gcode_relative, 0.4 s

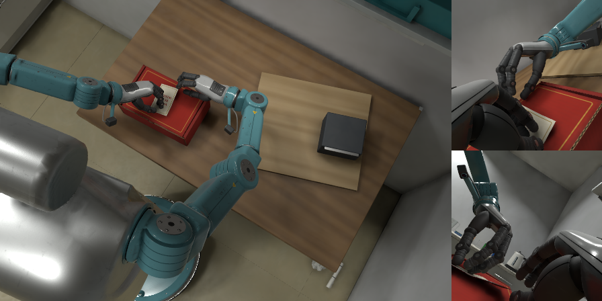R 480 -43 111, -7 81 -59, 13 59 79, 16, tips 15 32 124, 22 62 125, 4 63 125. L 401 13 95, -1 -38 -93, -86 47 -18, 8, tips 16 -35 125, 21 -58 126, 4 -59 125. Base. Camera 34 -368 1328, 25 11 -96, 38 -92 0

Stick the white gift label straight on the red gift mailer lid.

T1 G91 G1 X-19.2 Y-28.9 Z1.9 A-5.1 B-7.2 C-1.2 S22.2
T1 M100 (thumb) 0.0 -3.1 0.0
T1 M100 (index) 0.0 3.2 0.0
T1 M100 (middle) 0.0 2.2 0.0
T2 G91 G1 X0.0 Y0.0 Z0.0 A0.0 B0.0 C0.0 S8.3
T2 M100 (thumb) -1.3 -0.1 -0.4
T2 M100 (middle) 0.1 1.1 0.0
